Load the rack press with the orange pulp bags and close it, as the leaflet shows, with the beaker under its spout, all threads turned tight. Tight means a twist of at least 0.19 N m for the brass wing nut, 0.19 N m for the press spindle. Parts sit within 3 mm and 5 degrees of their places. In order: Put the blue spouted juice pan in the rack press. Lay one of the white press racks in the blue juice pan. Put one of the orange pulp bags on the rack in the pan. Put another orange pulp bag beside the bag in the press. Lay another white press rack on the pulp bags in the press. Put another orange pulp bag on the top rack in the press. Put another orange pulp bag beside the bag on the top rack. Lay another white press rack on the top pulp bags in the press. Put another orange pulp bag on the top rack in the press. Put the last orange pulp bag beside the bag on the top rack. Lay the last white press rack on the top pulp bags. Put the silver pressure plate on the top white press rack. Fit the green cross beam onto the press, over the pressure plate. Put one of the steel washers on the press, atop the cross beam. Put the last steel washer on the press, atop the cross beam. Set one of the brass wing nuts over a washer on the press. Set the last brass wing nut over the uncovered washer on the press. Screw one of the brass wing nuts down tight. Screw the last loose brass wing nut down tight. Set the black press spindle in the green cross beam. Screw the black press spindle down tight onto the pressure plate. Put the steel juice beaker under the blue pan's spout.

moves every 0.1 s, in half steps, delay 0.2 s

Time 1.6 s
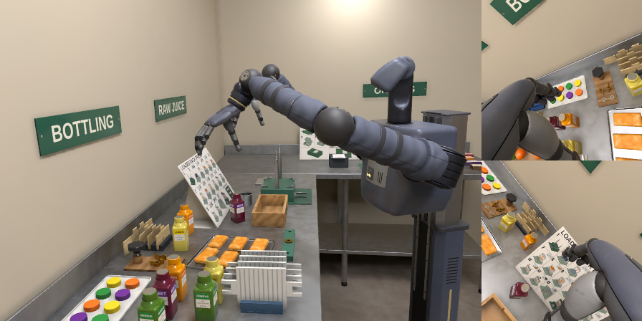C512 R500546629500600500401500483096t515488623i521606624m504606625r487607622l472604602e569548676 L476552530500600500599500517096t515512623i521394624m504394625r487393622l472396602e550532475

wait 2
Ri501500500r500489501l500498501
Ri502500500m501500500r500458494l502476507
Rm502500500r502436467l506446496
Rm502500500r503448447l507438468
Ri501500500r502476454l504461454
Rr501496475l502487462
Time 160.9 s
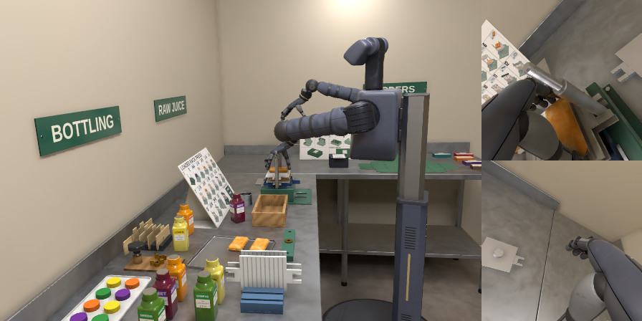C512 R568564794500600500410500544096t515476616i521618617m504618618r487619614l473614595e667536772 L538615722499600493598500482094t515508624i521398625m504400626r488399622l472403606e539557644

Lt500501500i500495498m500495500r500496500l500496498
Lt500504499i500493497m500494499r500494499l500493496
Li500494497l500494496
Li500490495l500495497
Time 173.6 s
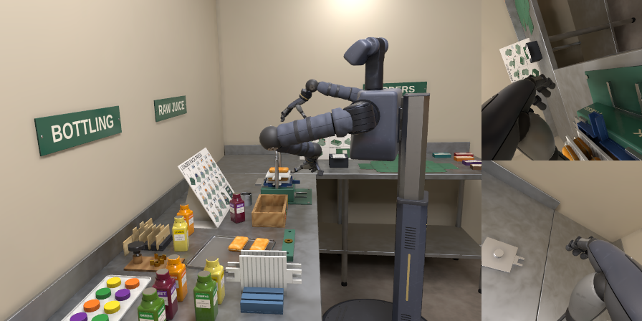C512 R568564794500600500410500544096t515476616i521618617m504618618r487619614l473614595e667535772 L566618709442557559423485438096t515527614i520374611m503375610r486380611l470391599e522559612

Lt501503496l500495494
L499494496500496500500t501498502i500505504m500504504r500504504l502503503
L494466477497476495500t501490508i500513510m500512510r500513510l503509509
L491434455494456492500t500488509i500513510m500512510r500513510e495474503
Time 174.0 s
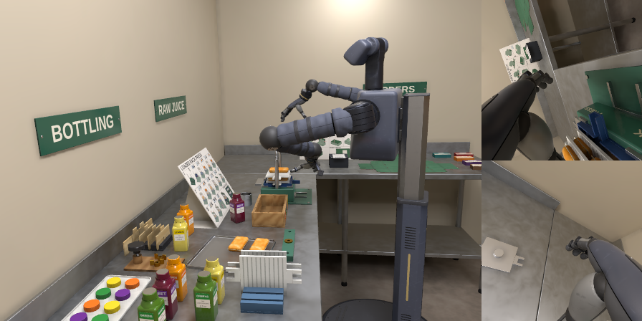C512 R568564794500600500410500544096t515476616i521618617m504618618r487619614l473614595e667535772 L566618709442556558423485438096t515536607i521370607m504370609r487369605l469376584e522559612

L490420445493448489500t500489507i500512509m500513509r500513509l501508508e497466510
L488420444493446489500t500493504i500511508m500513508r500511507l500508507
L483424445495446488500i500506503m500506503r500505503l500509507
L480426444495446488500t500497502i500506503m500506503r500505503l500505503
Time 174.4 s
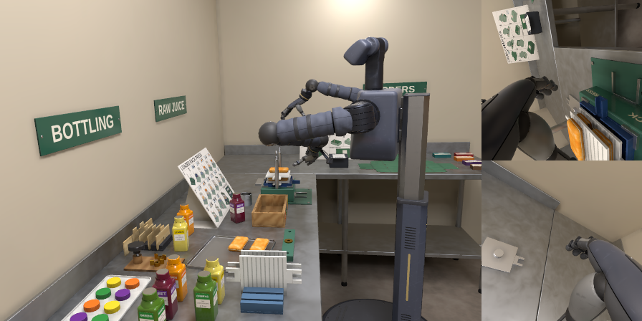C512 R568564794500600500410500544096t515476616i521618617m504618618r487619614l473614595e667535772 L563605699431563536444487418096t515523616i521385619m504384620r487384617l472386595e521555613

L474428442495444488500t500496502l500503502
L471432439497444489500t500496502i500500501m499500500
L463438436500446487500t500499500i500504502m500502501e493464488
L453442434502446488500t500500501i500501500m500500501e488436471
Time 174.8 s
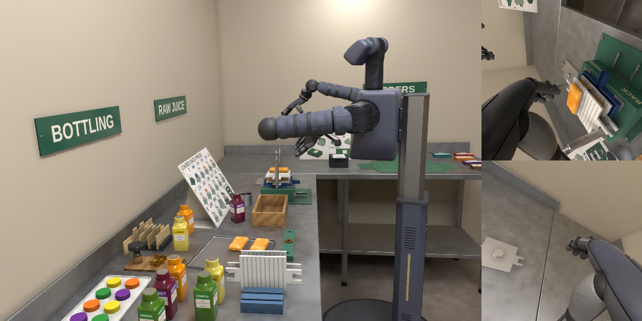C512 R568564794500600500410500544096t515476616i521618617m504618618r487619614l473614595e667535772 L557588683429571502484488402096t515517620i521391623m504391624r487391621l472393600e521549614

L445452433502446488500t500499500i500502500m500501500e489416455
L441464434502444488500t500493502i500502500m500501500e494408446
L434478434504444489500t500497502i500498500m500500499e498414432
L428488434505446489500t500498501e503428421
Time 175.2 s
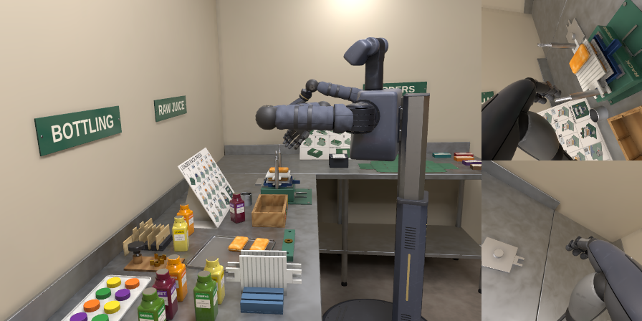C512 R568564794500600500410500544096t515476616i521618617m504618618r487619614l473614595e667535772 L548579670438576480517489402096t515517621i521394623m504392624r487391621l472393601e519538608

L427500436507446490500t500501500m500499500e505448422
L429508439507446490500e505472428
L429514439509446492500e504496432
L430520435511446493500
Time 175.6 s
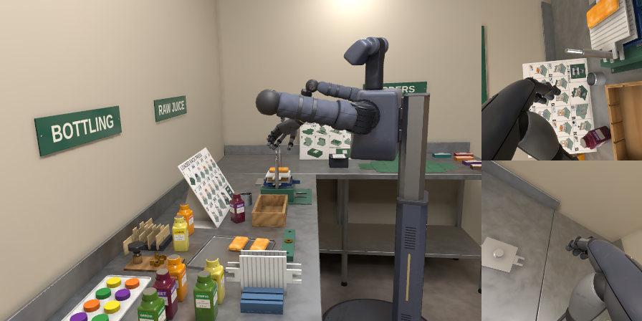C512 R568564794500600500410500544096t515476616i521618617m504618618r487619614l473614595e667534772 L532578654460583461558490419096t515514622i521392623m504391624r487391621l472393601e519522588

L432522429510448495500
L435524426510448495500
L440522423511446497500
L447522421511446497500
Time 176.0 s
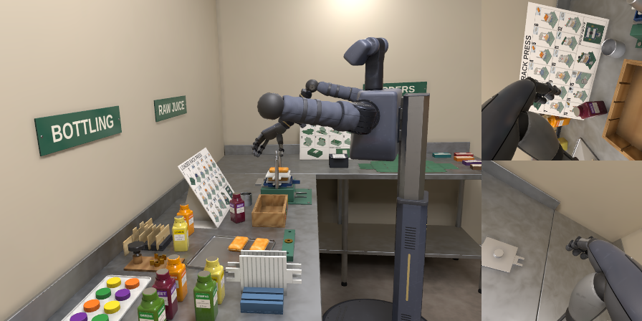C512 R568564794500600500410500544096t515476616i521618617m504618618r487619614l473614595e667535772 L518582639481588456585491448096t515514622i521392623m504391624r487391621l472393601e520527572

L452522418511448499500e521518431
L455524413511448499500e526518428
L462524411512448502500e530522430
L467528410511446504500e532518437
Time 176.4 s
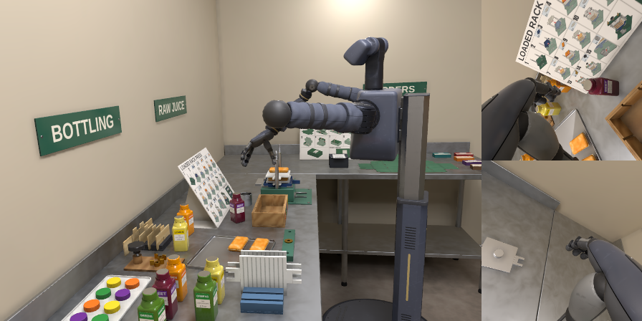C512 R568564794500600500410500544096t515476616i521618617m504618618r487619614l473614595e667534772 L508587621500592460598493484096t515514622i521392623m504391624r487391621l472393601e525532556

L471530410511446504500
L477532411511448504500
L483538411510448507500
L487544412510446507500
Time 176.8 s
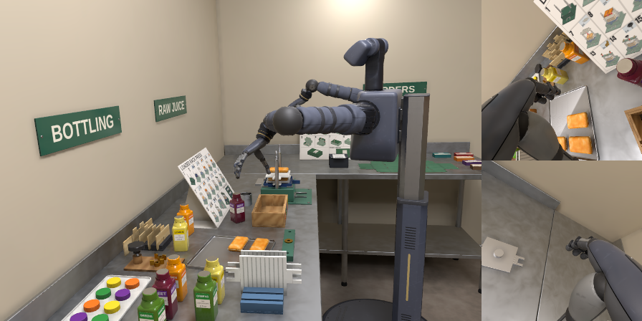C512 R568564794500600500410500544096t515476616i521618617m504618618r487619614l473614595e667535772 L502593605511595470598494519096t515514622i521392623m504391624r487391621l472393601e530535546

L493550414510446507500
L497556415508448509500
L501562421505448510500
L504568426507446511500e527510475
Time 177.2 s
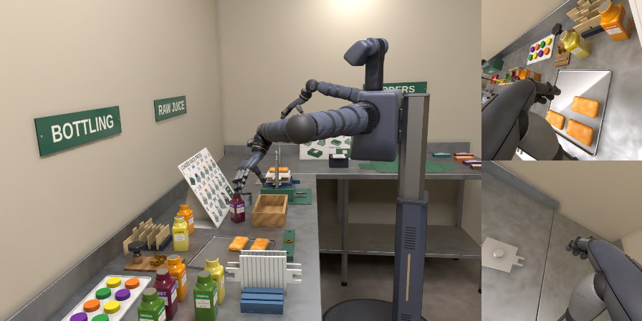C512 R568564793500600500410500544096t515476616i521618617m504618618r487619614l473614595e667535772 L500605584516597484580496559096t515514622i521392623m504391624r487391621l472393601e541542532

L508572431507446512500
L509576436505446512500
L512580441503448511500
L514576446503450511500
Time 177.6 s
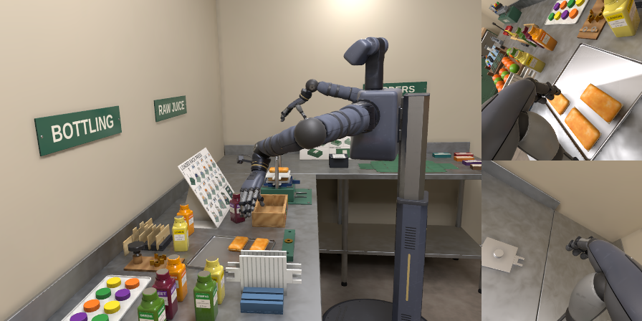C512 R568564794500600500410500544096t515476616i521618617m504618618r487619614l473614595e667535772 L501621569512599495551499586096t515514622i521392623m504391624r487391621l472393601e545544528

L510548467500468508500
L504516489
hold
hold
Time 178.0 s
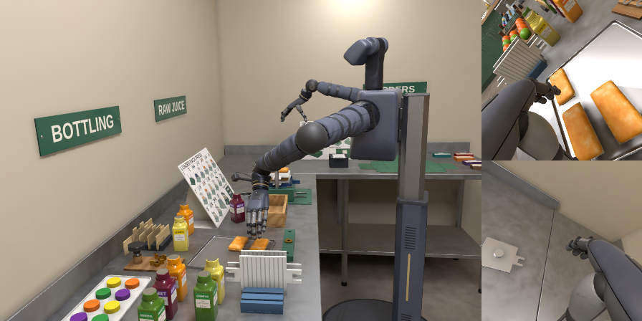C512 R568564793500600500410500544096t515476616i521618617m504618618r487619614l473614595e667535772 L503632562507600498529500596096t515514622i521392623m504391624r487391621l472393601e546547528

hold
hold
L499522502502502501500
L499542502
L499550502
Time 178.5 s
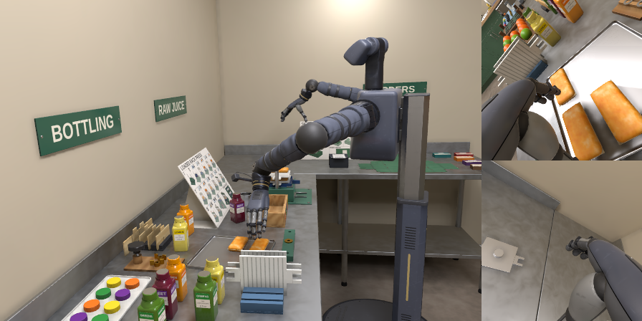C512 R568564794500600500410500544096t515476616i521618617m504618618r487619614l473614595e667535772 L503631562507600497529500596096t515514622i521392623m504391624r487391621l472393601e546547528

L499546502
L500538500
L501528498t500497502i500505502m500504501r500505501l500503502
L499516498500502500500i500506502m500505501
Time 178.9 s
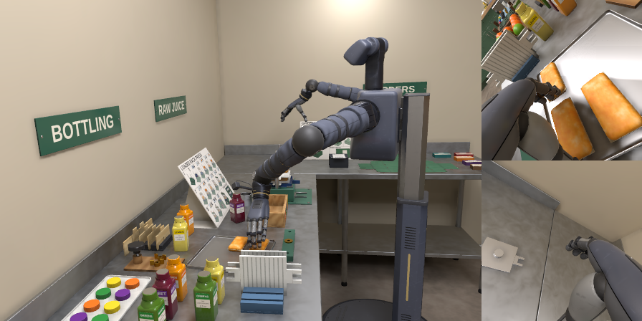C512 R568564794500600500410500544096t515476616i521618617m504618618r487619614l473614595e667535772 L503642563507600498530500595096t515514622i521392623m504391624r487391621l472393601e542550531

Lt500496502l500503502
L501500498t500496502i500499500m500505501r500506500
Lm500506500l500501501
Lt500501499r500505500
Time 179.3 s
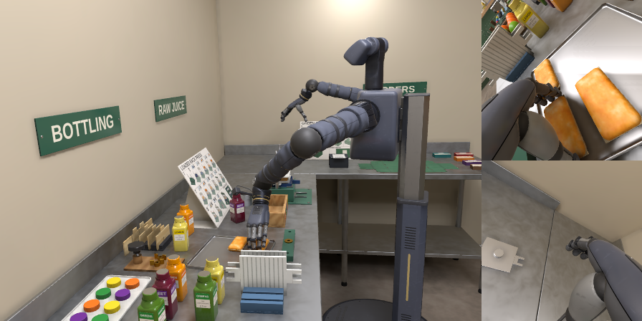C512 R568564794500600500410500544096t515476616i521618617m504618618r487619614l473614595e667535772 L502645562507600498531500595096t515512623i521396625m504396625r488396622l472396603e542551532

Lt500497501i500502501m500502500r500501500l500498499
Lt500491503i500505502m500502501r500502500l500499500
Lt500485504i500507503m500502501
L500498500i500506502m500504500
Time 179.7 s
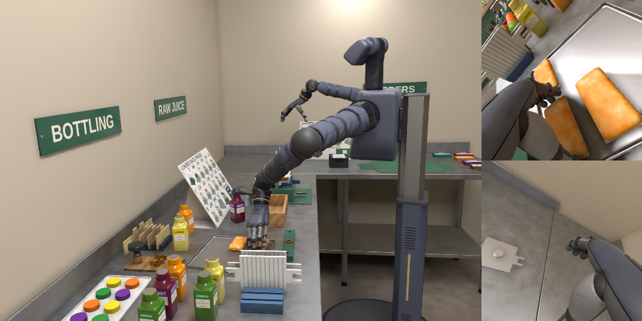C512 R568564794500600500410500544096t515476616i521618617m504618618r487619614l473614595e667535772 L502645562507600498531500595096t515512623i521395624m504399625r487400621l472396603e542551532

L500486500i500506502m500505500r500503501l500499499
L500468500m500505500r500504501l500498499
L499438504500504500500
L497412510500508500500r500502500l500498499
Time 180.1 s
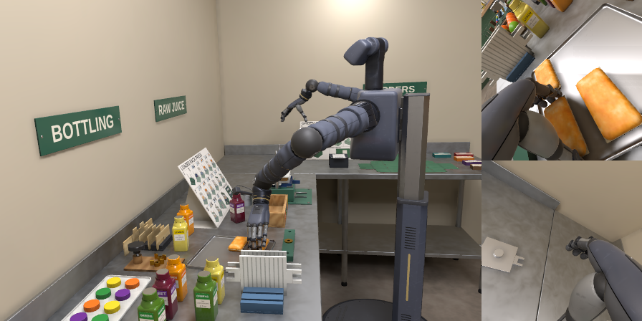C512 R568564794500600500410500544096t515476616i521618617m504618618r487619614l473614595e667535772 L502643562507600498531500595096t516509624i521397625m504400625r487400621l472396602e543550530

L494402527500514500500t499488502l500501501
L491404543500520500500
L485416562500522500500r501503501
L482428578500524500500e467486527
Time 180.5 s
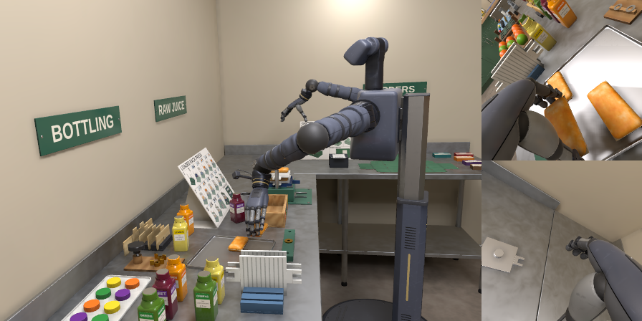C512 R568564793500600500410500544096t515476616i521618617m504618618r487619614l473614595e667535772 L502625566507600498538500592095t516508624i521397625m504400625r487400621l472395602e546546527

L483442591500524500500e453488544
L483450597500522500500e446486555
L486458600500522500500
L486462602500524500500t498489502r500502500
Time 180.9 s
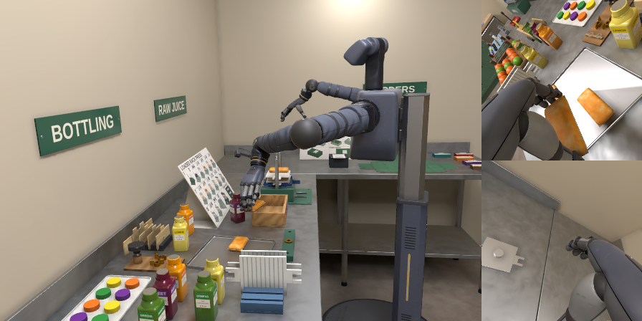C512 R568564794500600500410500544096t515476616i521618617m504618618r487619614l473614595e667535772 L498610583506600497554500584094t515508624i521397625m504400625r488400622l471395602e537543536

L489468603500524500500
L491470606500524500500
L493472606500522500500e457486579
Re502494499 L493472606500522500500e462468584
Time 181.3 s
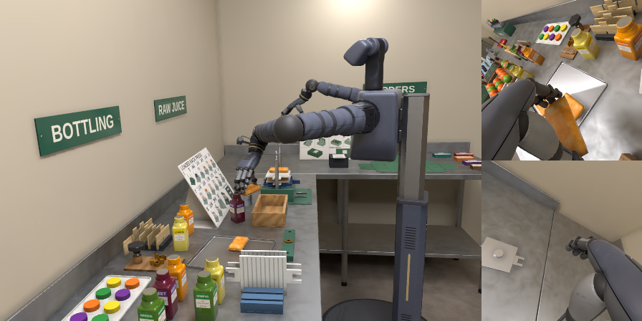C512 R568564794500600500410500544096t515476616i521618617m504618618r487619614l473614595e667535772 L495602605505600495567500574094t515508624i521397625m504400625r488400621l471395602e527541551

L495474607502524501500e469452589
L499474606502524501500e476456585
L501472607500522500500t500489502e481470584
L503476606500522500500e485484590
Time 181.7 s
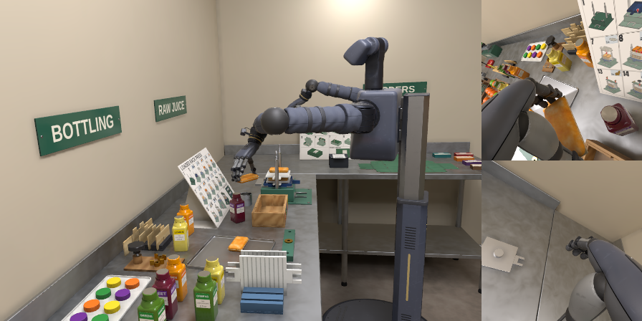C512 R568564794500600500410500544096t515476616i521618617m504618618r487619614l473614595e667534772 L494597629504600495579500561094t514508624i521397625m504400625r488400621l471395602e520533570

L505476606502524501500e491486585
L507476607502524501500e496488582
L511476608500522500500e501486586
L515478607500522500500
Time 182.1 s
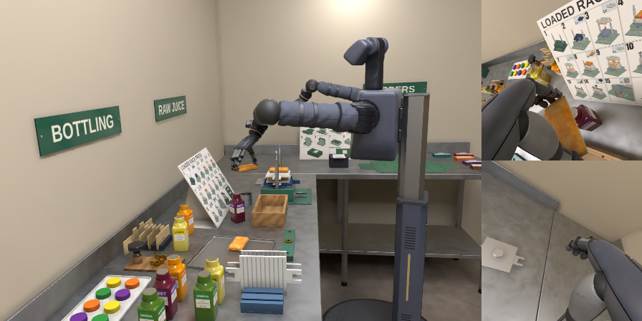C512 R568564794500600500410500544096t515476616i521618617m504618618r487619614l473614595e667534772 L495591652503600494589500546094t515508624i521397625m504400625r488400621l471395602e518530589

L518476606502524501500
L521478603502524501500
L528480601500524500500e519490581
L534480602500524500500e525488583
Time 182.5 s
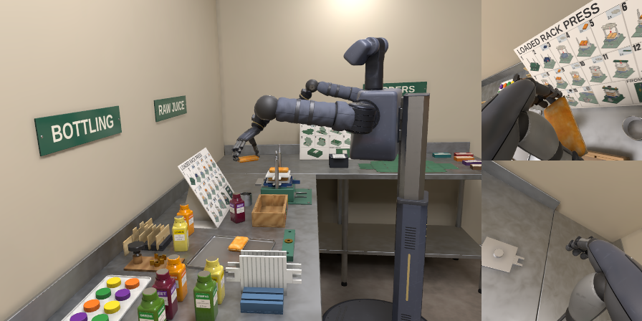C512 R568564794500600500410500544096t515476616i521618617m504618618r487619614l473614595e667534772 L498586675502600493595500531094t515508624i521397625m504400625r488400621l471395602e520528607

L542480601502524501500t501490502i499505501r500503501e528492580
L551484595502522501500e530496572
L562490586502524501500e531496568
L573498575502524501500e529504557
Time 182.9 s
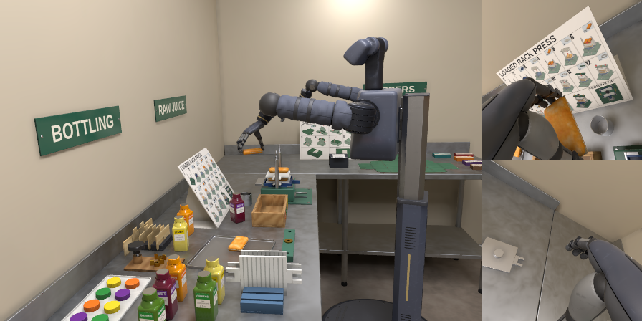C512 R568564794500600500410500544096t515476616i521618617m504618618r487619614l473614595e667534772 L506583697502600493599499513094t515508624i521398625m504400625r487400622l471395602e526527625

L587514550502524501500e518516537
L595532525500524500500t498489502i500503501m500505500r500501500e509524519
L587552497500526500500e497536503
L568568481500524500500e488546490
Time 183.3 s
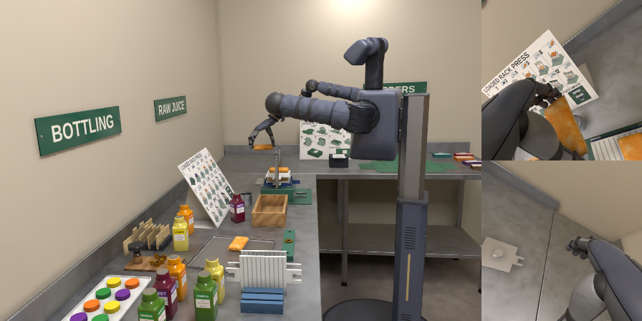C512 R568564794500600500410500544096t515476616i521618617m504618618r487619614l473614595e667534772 L523584710500600493600500496094t516508624i520398625m504400625r487400622l471395602e530529634

L537584482500514500500e492548493
L513592491e496558501
L502584499e500568500
L501564502e502558499
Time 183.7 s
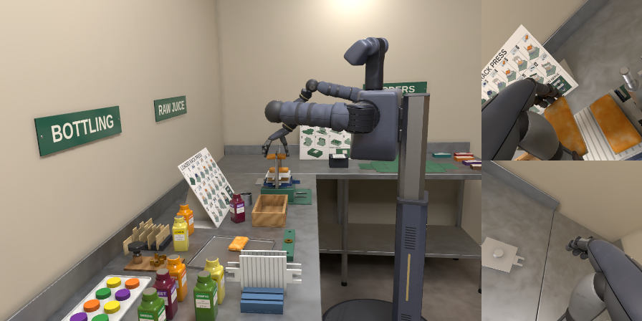C512 R568564793500600500410500544096t515476616i521618617m504618618r487619614l473614595e667535772 L535600708498600493598500482094t515508624i520398625m504400625r487400622l471395602e529540633

Re500504500 L500536500e502530499
L501510498
hold
hold
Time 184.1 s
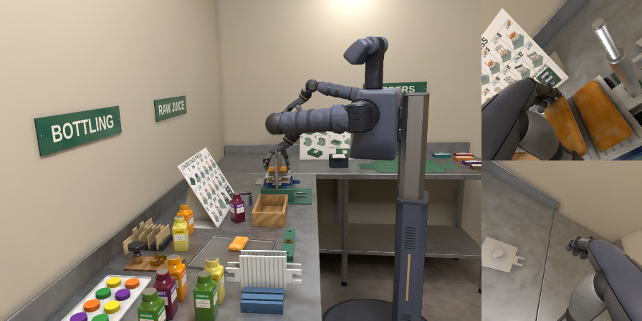C512 R568564794500600500410500544096t515476616i521618617m504618618r487619614l473614595e667535772 L535612708499600493598500482094t515508624i520398625m504400625r487400622l471395602e529548633

L500504500
L501508498e499516496
L502510499e500522494
L502510499e501512498
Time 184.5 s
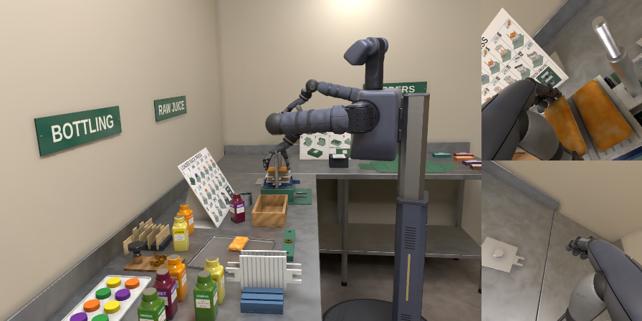C512 R568564794500600500410500544096t515476616i521618617m504618618r487619614l473614595e667535772 L535612708499600493598500482094t515508624i520398625m504400625r487400622l471395602e529548633

L500510500e501512498
L500512500t499493502i501503501m500504501e501520496
Lt500498500i500501500m500501500r500501500
L501502498t500501500i500499500m500499500r500499500l500499499
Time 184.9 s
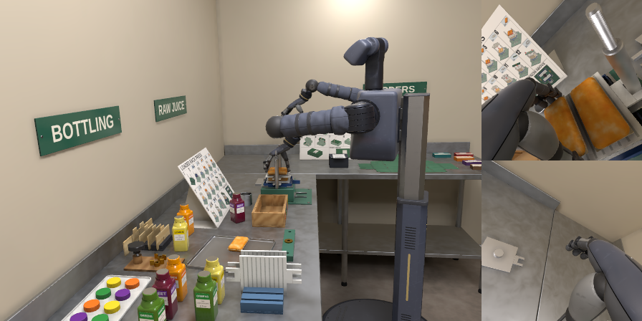C512 R568564794500600500410500544096t515476616i521618617m504618618r487619614l473614595e667535772 L536614708499600493598500482094t515508624i520398625m504400625r487400622l471395602e530553633

Lt500501500i500498500m500498500r500497500l500498498
Lt500502500i500497499m500497500r500497500l500496497
Lt500503499i500496499m500496500r500495500l500495497
Lt500504498i500491496m500494499r500494499l500496497
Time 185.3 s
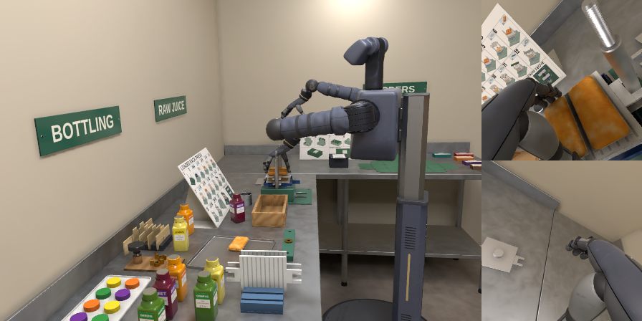C512 R568564794500600500410500544096t515476616i521618617m504618618r487619614l473614595e667535772 L536615708499600493598500482096t515511623i521396625m504398625r487398622l471394601e530554633

Li500494497l500499500
Lt500501499i500499499l500503502
Li500503501l500503502
Lt500499501
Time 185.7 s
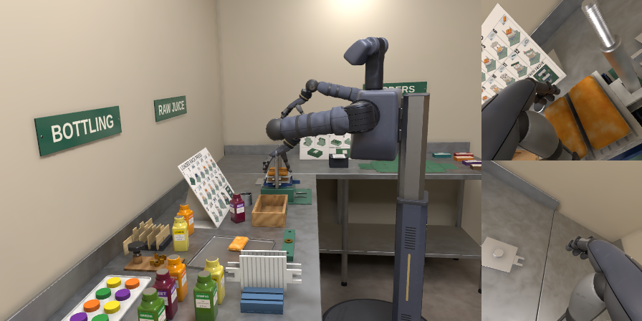C512 R568564794500600500410500544096t515476616i521618617m504618618r487619614l473614595e667535772 L536615708499600493598500482096t515515621i521389622m504392625r487392621l472391599e530554633

hold
hold
hold
hold
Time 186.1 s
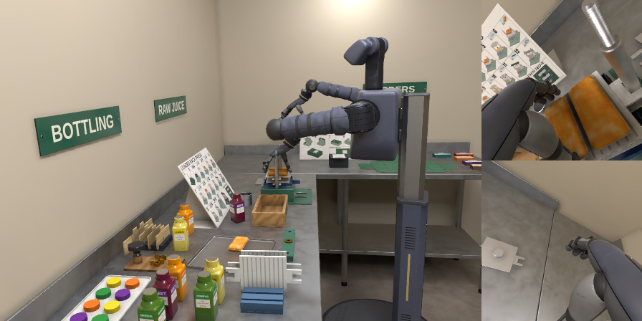C512 R568564794500600500410500544096t515476616i521618617m504618618r487619614l473614595e667535772 L536615708499600493598500482096t515514622i521392623m504392624r487392621l472394601e530554633

hold
L500490500t500502499i500498499m500498499r500498499l500498499
L500478500
L500458500
L500442500
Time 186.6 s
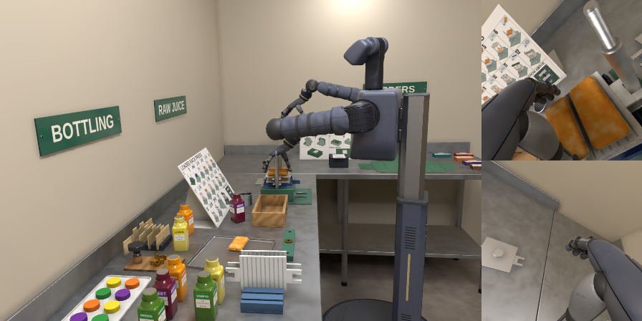C512 R568564794500600500410500544096t515476616i521618617m504618618r487619614l473614595e667535772 L536613708499600493598500482096t515515622i521391622m504391624r487390620l472392600e530553633

L501432498
L501434498e495464496
L501458498501500498500e497474497
hold
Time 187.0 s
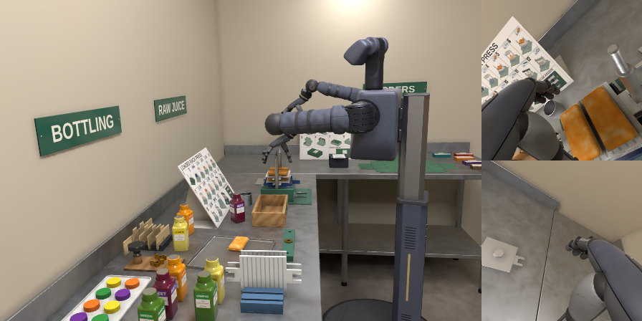C512 R568564794500600500410500544096t515476616i521618617m504618618r487619614l473614595e667535772 L536600708499600493598500482096t515516621i521390622m504390623r487390620l472392600e529546632

L498500499
hold
hold
hold
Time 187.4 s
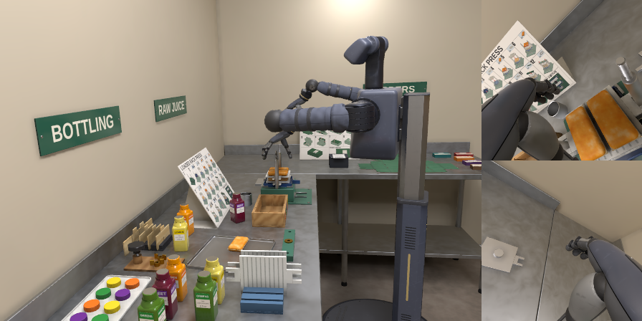C512 R568564794500600500410500544096t515476616i521618617m504618618r487619614l473614595e667534772 L536598708499600493598499482096t515516621i521390622m504390623r487390620l472392600e528545632

Ll500499499
Lt500499500i501501501m501500500r500507501l500500499
Lt500498501i502502502m501502501r501538498l502521507
Lt500497501i503504502m502503501r502566473l505553499
Lt500497502m502503502r502558452l507566472
Lr502532451l504545455
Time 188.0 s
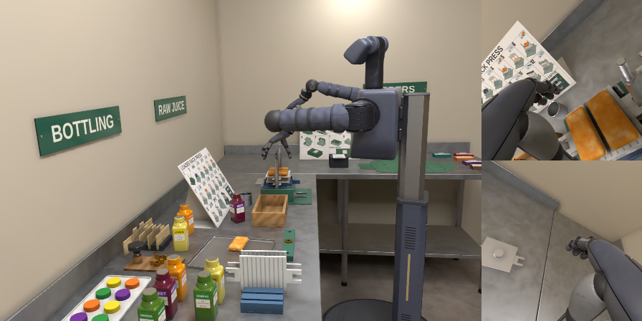C512 R568564794500600500410500544096t515476616i521618617m504618618r487619614l473614595e667534772 L535598708499600493598499482096t515515622i522391623m505391624r488413621l473404606e528545632

Lr501507471l502517461
Lm500501500
Lr500499497
L477494499t500487502i500506500m500509500r500500498l501500497
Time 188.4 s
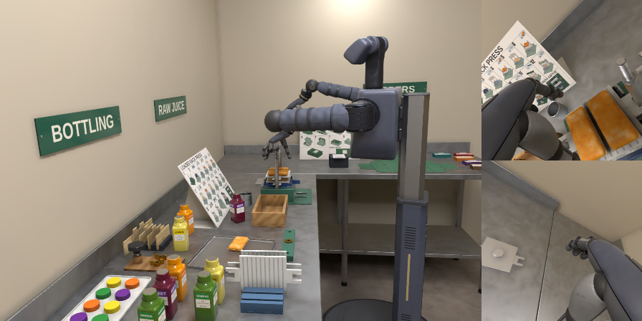C512 R568564794500600500410500544096t515476616i521618617m504618618r487619614l473614595e667534772 L536598708499600493598499482096t515512623i523398626m506393626r490460569l478461563e528545632

L436484497t500484502i500510500m500512500
L407476484t500485501m500512500
L400476465t500490500i500509499m500512500
L411482443t500491500i500510500m500512500e469480430
